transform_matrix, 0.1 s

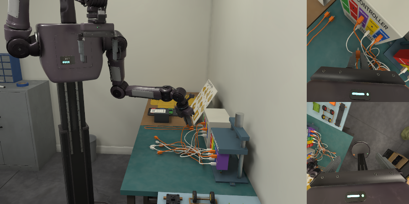R 442 36 591, 0 0 -100, 0 -100 0, 110. L 217 615 143, -6 39 -92, 99 15 0, 13. Base. Camera 1366 -211 706, -85 44 -29, 45 89 0
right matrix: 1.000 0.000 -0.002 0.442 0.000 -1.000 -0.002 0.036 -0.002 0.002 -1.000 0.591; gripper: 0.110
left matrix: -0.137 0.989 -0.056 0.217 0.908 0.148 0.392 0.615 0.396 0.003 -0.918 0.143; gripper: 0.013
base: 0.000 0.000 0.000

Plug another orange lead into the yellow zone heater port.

right matrix: 1.000 0.000 -0.002 0.442 0.000 -1.000 -0.001 0.036 -0.002 0.001 -1.000 0.591
left matrix: 0.183 0.980 0.079 0.217 0.893 -0.199 0.405 0.650 0.412 -0.004 -0.911 0.151; gripper: 0.000
